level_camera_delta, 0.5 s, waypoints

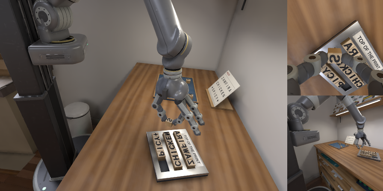R 121 390 467, 9 99 -5, 86 -10 -51, 22, tips 0 -25 176, 30 111 168, 0 21 178, -30 111 167. Base. Camera 484, 3 53 85, 100 -5 0

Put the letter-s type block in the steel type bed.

R470503378500432497485t500502500i500500499m500495498r500500500 B500500500
